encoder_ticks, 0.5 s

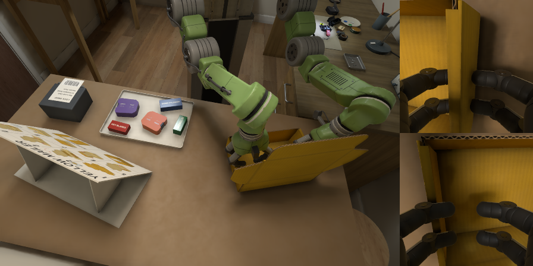R joints -8 4 51 58 136 142 50, 545 -83 74, 1 19 -98, 5 98 19, 21, tips 19 -19 131, 18 19 130, -18 19 130, -18 -19 131. L joints -1 8 40 60 144 136 42, 550 125 29, -1 -25 -97, 3 97 -26, 11, tips 18 12 128, 18 -15 130, -18 -15 130, -18 12 129. Torso joints 707. Base. Camera 802 -322 642, -54 17 -82, 21 98 6
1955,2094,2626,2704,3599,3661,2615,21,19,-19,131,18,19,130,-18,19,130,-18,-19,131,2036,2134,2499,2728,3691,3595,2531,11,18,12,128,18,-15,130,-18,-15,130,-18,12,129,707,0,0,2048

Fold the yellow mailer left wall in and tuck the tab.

1960,2092,2610,2711,3619,3644,2622,27,18,-24,134,18,18,130,-18,18,130,-18,-19,132,2070,2142,2482,2730,3764,3592,2519,0,19,3,123,18,3,119,-18,4,119,-18,-5,119,706,0,0,2048
